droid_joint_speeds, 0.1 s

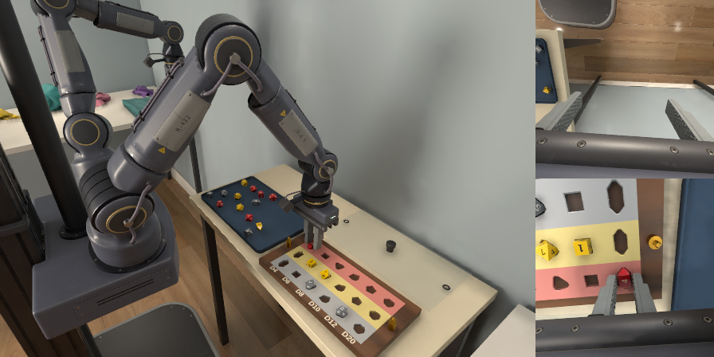R joints -2 39 -21 101 -11 37 -11, 460 -307 814, 0 0 -100, -8 100 0, 21. L joints -12 2 -20 103 -20 73 -3, 371 329 1039, 0 0 -100, 0 100 0, 110. Torso joints 486. Base. Camera 32 -793 1363, 46 74 -49, 84 -53 -2

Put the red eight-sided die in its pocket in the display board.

[-0.14, -0.20, -0.05, 0.01, 0.00, 0.21, 0.12, 0.81, 0.00, 0.00, 0.00, 0.00, 0.00, 0.00, 0.00, 0.00, 0.000, 0.000, 0.000, 0.00]
